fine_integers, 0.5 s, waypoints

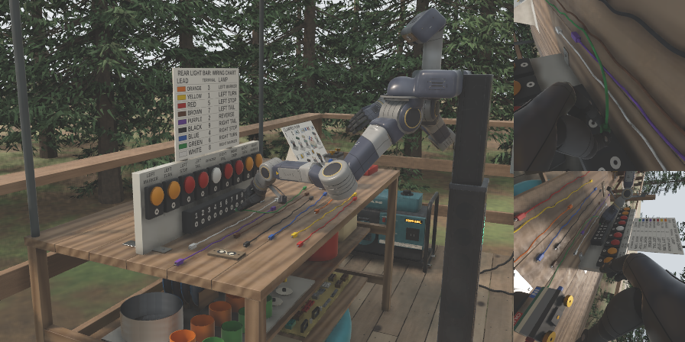R 400 -439 289, 71 0 -71, 0 100 0, 96, tips 15 -12 123, 21 106 124, 4 106 125, -13 107 122, -28 104 102. L 632 235 54, 73 23 -65, -9 97 24, 1, tips 15 -35 124, 16 -58 126, 7 -45 63, -10 -43 56, -22 -42 51. Base. Camera -225 1772 556, 45 -87 -20, -89 -46 0
39956,-43882,28907,-12,23544,17,9600,1496,-1208,12305,2111,10567,12423,395,10635,12531,-1254,10672,12162,-2815,10438,10221,63180,23468,5384,159,22945,3331,100,1501,-3535,12433,1603,-5786,12562,656,-4485,6308,-996,-4298,5580,-2177,-4180,5110,0,0,0

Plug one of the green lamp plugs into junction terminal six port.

40037,-43848,28814,-95,23551,-46,9600,1492,-1200,12307,2112,10562,12425,393,10631,12533,-1256,10666,12164,-2816,10434,10224,64876,23671,4584,1408,22180,2932,0,1689,-5054,11934,1861,-4209,11969,651,-4429,6322,-1027,-4242,5583,-2101,-4102,5097,-25,13,1
